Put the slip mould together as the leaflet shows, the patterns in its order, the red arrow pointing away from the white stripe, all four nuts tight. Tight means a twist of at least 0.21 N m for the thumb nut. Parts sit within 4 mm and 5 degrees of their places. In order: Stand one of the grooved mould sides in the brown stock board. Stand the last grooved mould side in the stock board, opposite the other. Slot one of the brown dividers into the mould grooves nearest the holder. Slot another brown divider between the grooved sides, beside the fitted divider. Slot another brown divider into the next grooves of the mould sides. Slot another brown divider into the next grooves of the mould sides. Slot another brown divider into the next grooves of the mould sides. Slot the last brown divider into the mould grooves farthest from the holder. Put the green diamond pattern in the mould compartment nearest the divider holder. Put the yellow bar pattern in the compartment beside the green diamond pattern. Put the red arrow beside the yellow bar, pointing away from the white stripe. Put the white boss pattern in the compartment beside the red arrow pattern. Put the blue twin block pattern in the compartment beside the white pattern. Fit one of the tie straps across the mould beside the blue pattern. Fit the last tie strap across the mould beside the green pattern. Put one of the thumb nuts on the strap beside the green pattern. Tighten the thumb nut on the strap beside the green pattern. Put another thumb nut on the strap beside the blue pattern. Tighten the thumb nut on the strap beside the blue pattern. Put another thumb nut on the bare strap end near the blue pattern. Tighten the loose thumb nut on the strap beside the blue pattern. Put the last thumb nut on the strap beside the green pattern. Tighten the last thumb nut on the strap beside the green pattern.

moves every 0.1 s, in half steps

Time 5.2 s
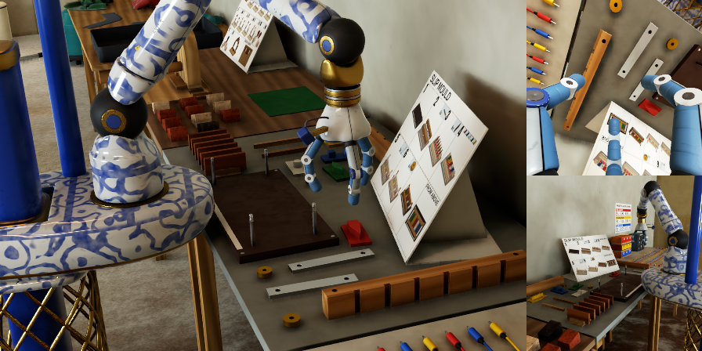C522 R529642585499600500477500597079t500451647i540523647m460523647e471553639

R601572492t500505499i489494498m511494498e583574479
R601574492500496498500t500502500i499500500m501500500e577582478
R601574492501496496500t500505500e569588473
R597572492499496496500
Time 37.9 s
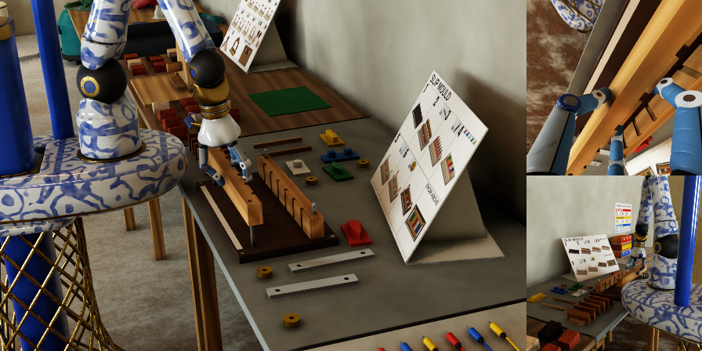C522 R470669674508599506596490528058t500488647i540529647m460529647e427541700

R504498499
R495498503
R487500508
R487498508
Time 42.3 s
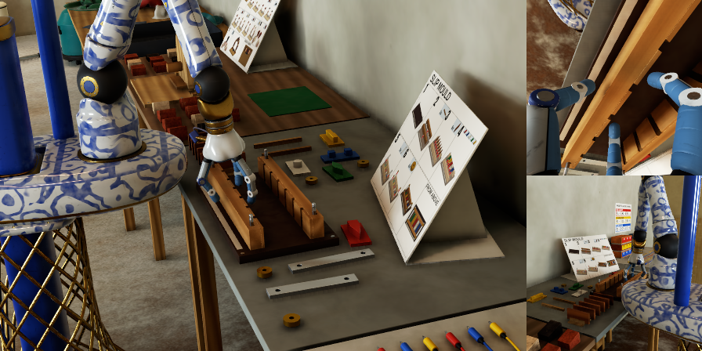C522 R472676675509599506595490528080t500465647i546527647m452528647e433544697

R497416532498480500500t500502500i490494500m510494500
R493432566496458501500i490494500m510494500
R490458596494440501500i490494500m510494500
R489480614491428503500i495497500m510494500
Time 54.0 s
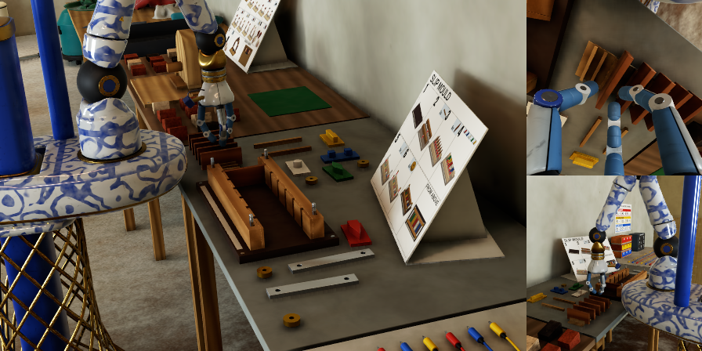C522 R461673756500600500472500596026t500468647i513508647m487507647e427542727

R500516502
R498530502
R498538502502500500500
R498538500
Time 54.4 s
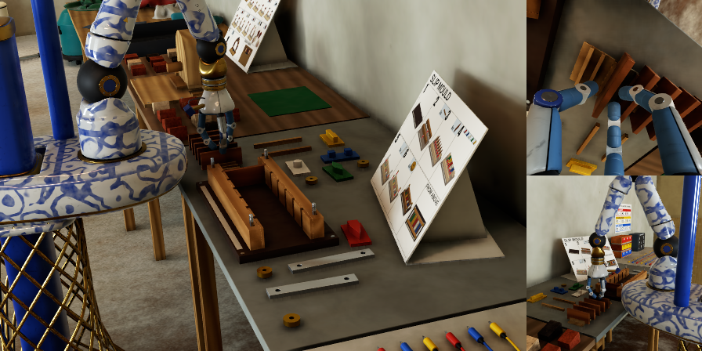C522 R461679756500600500472499596026t500468647i513508647m487507647e432544730

R500532498
R502520498
R500508498
hold
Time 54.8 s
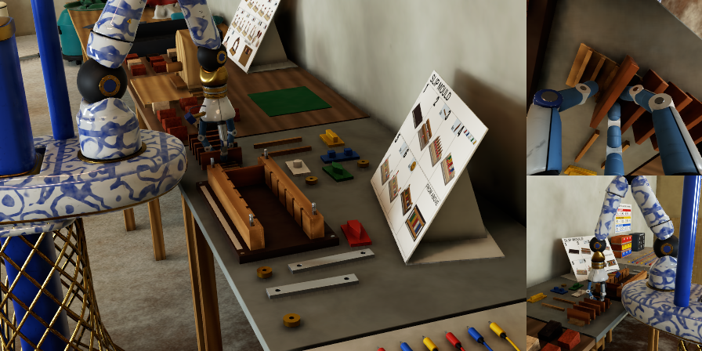C522 R461683756500600501472499596026t500468647i513508647m487507647e436547732

hold
R500500500
Rt500506501
hold
Rt500508500
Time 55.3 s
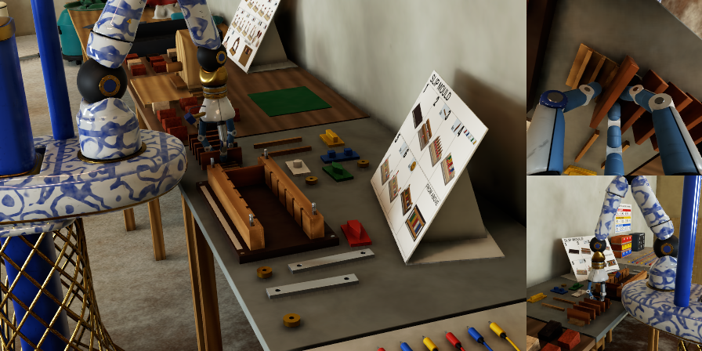C522 R461683756500600501472499596022t500473647i513508647m487507647e436547732

Rt500509499
Rt500510498
Rt500510498
Rt500510497
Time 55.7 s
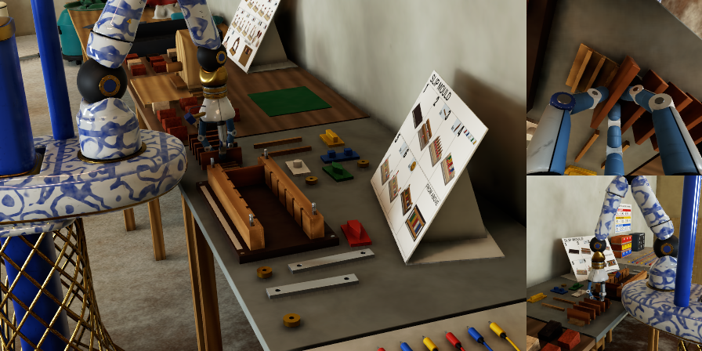C522 R461683756500600501472499596015t500484646i513508647m487508647e436547732

Rt500509497
Rt500509497i500499499m499499499
Rt500509498i500497499
Rt500509497i500495498m498496498
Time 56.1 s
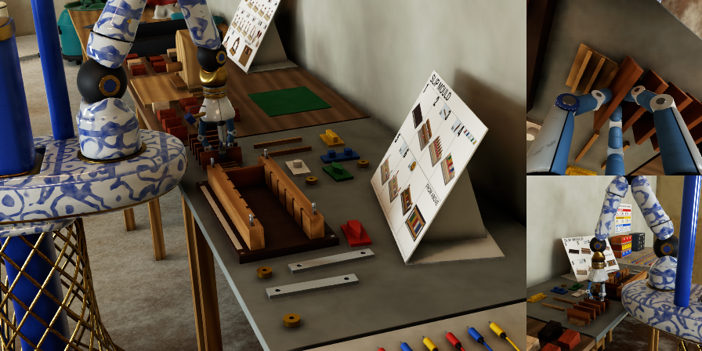C522 R461683756500600501472499596015t500488646i513510647m486510647e436547732

Rt500510496i500492498m499493498
Ri499492497m500492498
R500496500
R500474500
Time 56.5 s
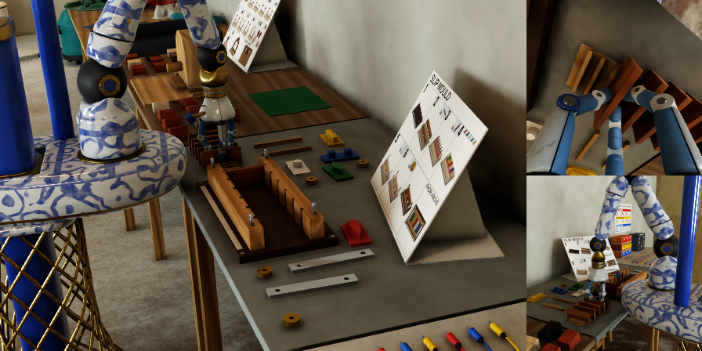C522 R461683756500600501472499596014t500488646i513510646m486510646e436546732

R500448500
R500416500
R502392498
R509378493
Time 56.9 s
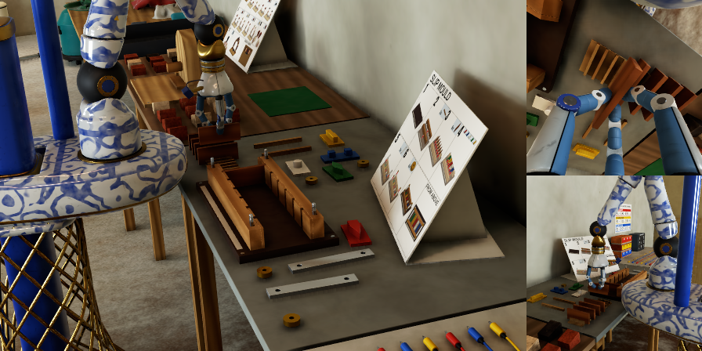C522 R461663755501600501472499596014t500488646i513509646m486509646e422540723

R521380483
R550412458
R578452432
R591488414
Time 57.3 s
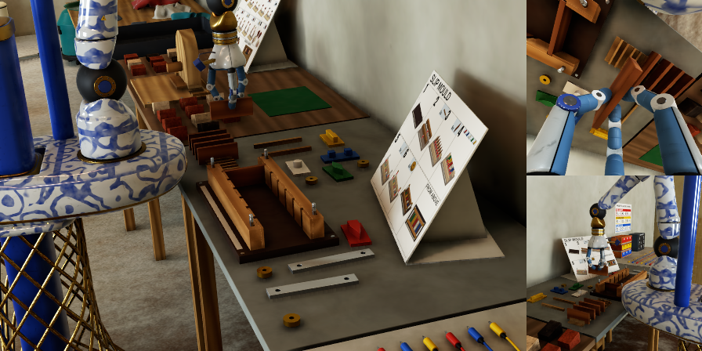C522 R473648745500600501472499596014t500488646i513509646m486509646e412537717

R587508405
R567518391
R543520377
R511520370
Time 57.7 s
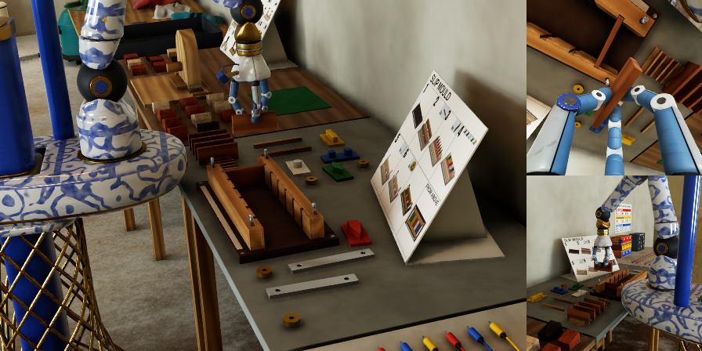C522 R485651721499600501472499596014t500488646i513509646m486509646e421539714

R487524372498500500500
R480540391
R481558418
R489560454
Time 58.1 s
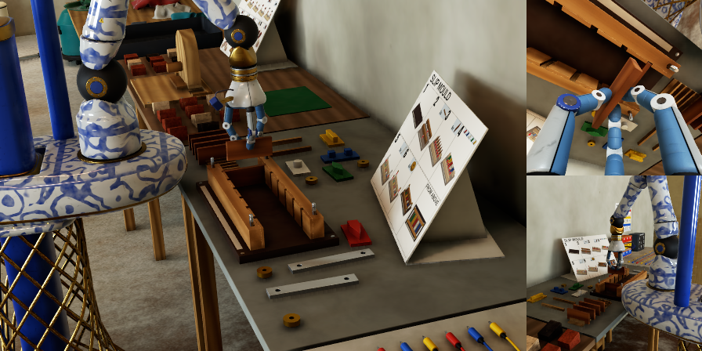C522 R481661701499600501472499596014t500488646i513509646m486509646e424540710

R495548481
R497528495e521508506
hold
hold
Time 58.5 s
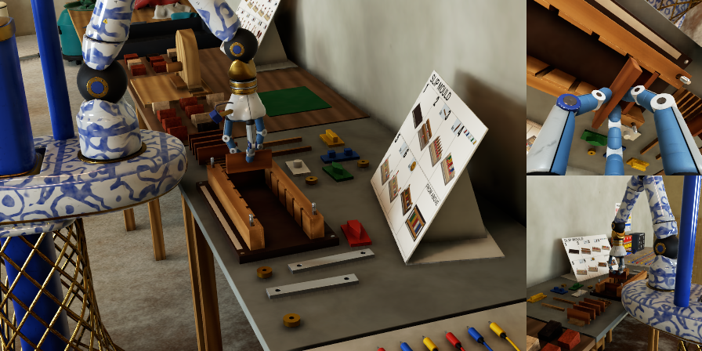C522 R481666700499600501472499596014t500488646i513509646m486509646e429541710

hold
R500510498499500496500
R500520498497498493500
R498524500
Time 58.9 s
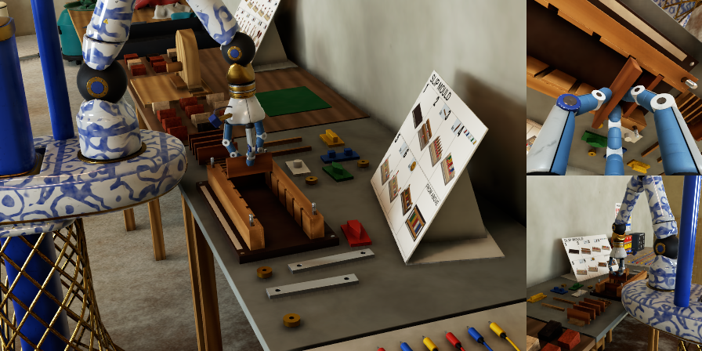C522 R481668700502600499471501596014t500488646i513509646m486509646e430542710

R500522500
hold
hold
R498500500
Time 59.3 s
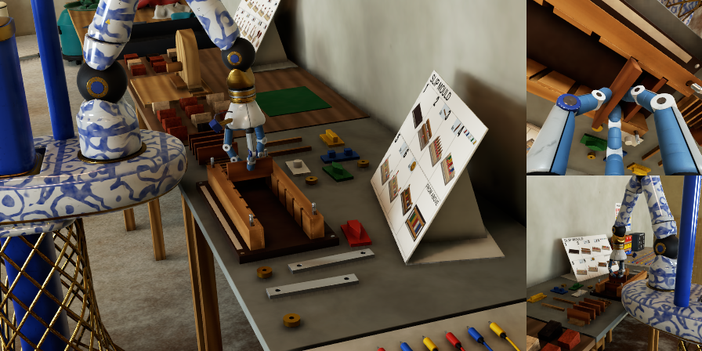C522 R481671700502600499471502596014t500488646i513509646m486509646e432542710

hold
R500502500
R500514500
R500528500
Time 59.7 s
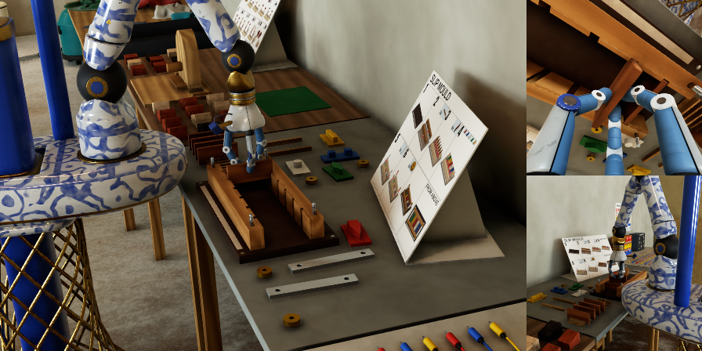C522 R481672700502600499471502596014t500488646i513509646m486509646e433543710

R500536500
R500534500
R500526500
R500520500
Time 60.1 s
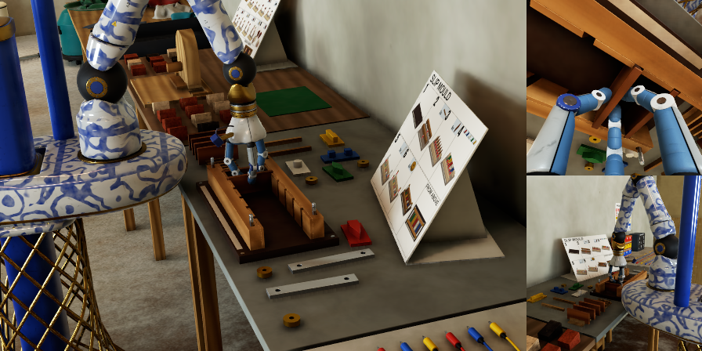C522 R481680700502600499471501596014t500488646i513509646m486509646e440546709

hold
hold
hold
Rt500496499i500498501m502498501
Ri499495501m503497501
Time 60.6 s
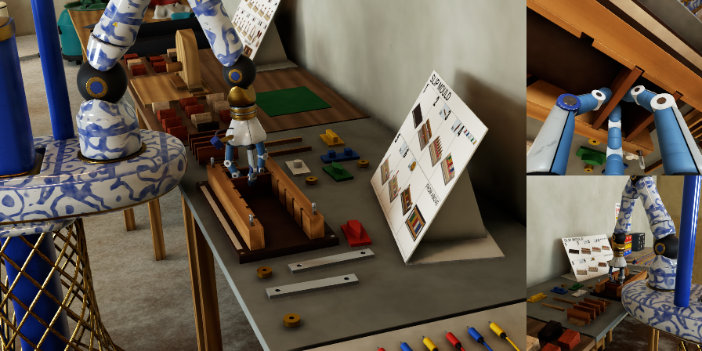C522 R481680700502600499471501596015t500487646i513509646m486509647e441546709

Rt500495499i499494500m503496500
R500502498t500495499i499493500m503495499
Rt500495499i500493499m502495498
Rt500492501m500495498
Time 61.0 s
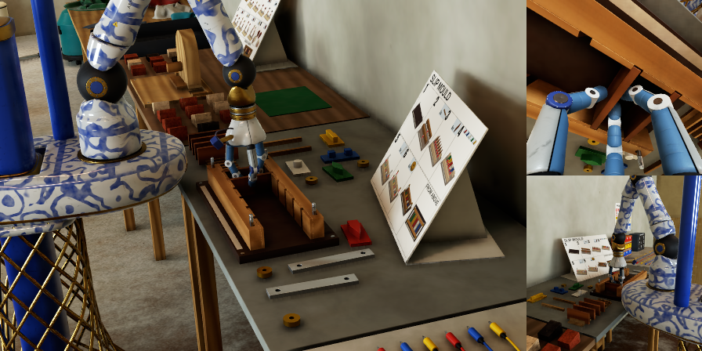C522 R481681700502600499471501596017t500480645i513507647m488507647e441546709

Rt500491502i502494498m498497499
hold
hold
hold
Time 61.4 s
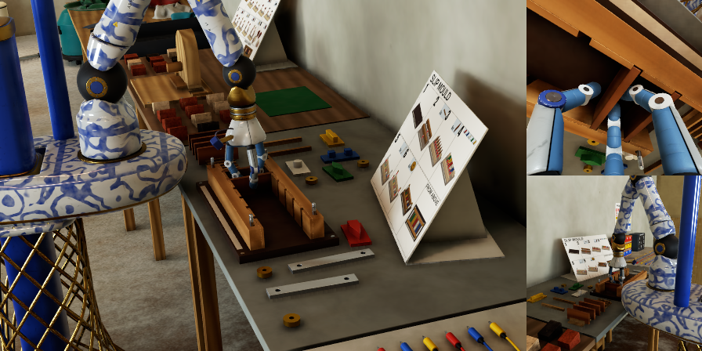C522 R481681700502600499471501596023t500472647i513507646m486507647e441547709

hold
R501478496
R500454502
R492436523
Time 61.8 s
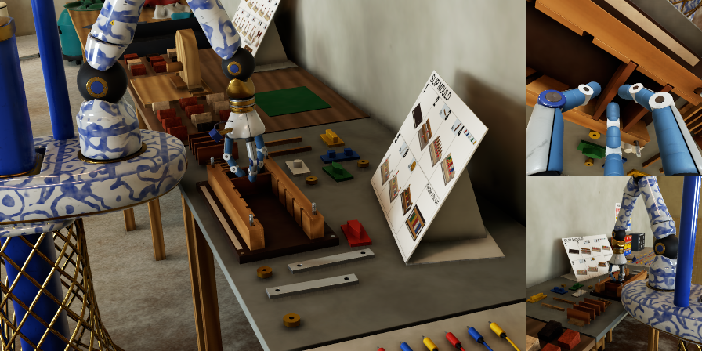C522 R481675701503600499471502596024t500472647i515504646m485506647e437544709

R484434548t500498500i498502500m501501500
R474456581t500497500
R465484602
R461504611502502502500
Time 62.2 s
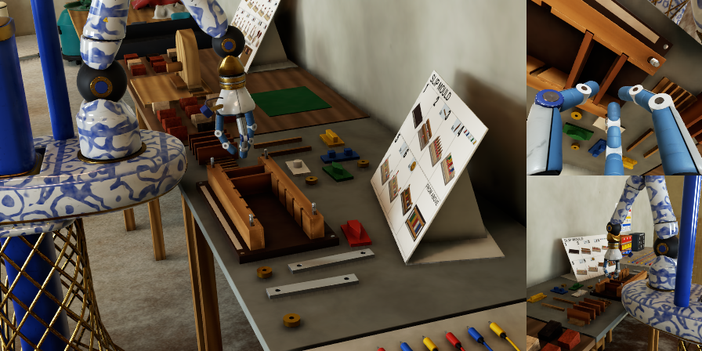C522 R475667718503600499471502596025t500469647i513508647m486507647e425540714

R461510611t500499500
R461512611502500502500
R461512613
R461512613502500502500
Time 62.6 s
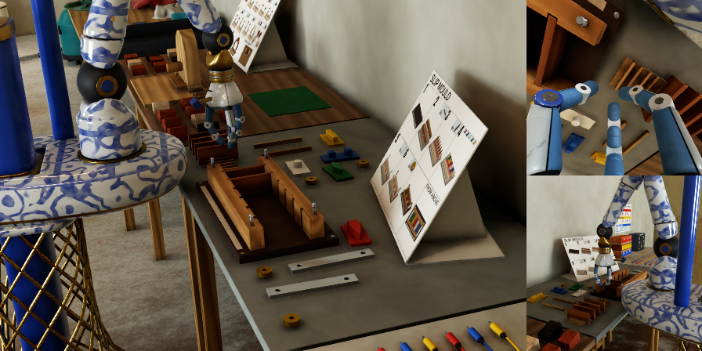C522 R467670742502600499472502596026t500468647i513508647m486507647e424540721

R461512611
R465512604502502502500
R469510590
R477512563504500503500
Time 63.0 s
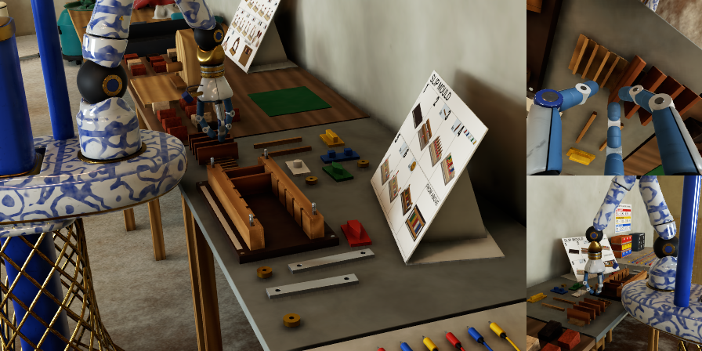C522 R460672762501600499473502596026t500468647i513508647m486507647e425542730

R486512538
R495508517
hold
hold
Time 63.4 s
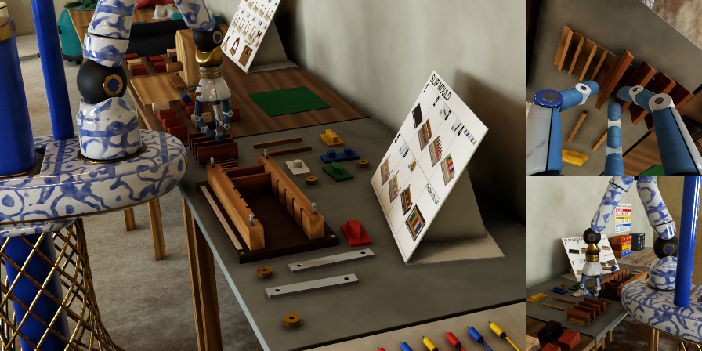C522 R458673766500600500472500596026t500468647i513508647m486507647e427543733

R500500500
R500502500
R498514502e506506515
R496528501
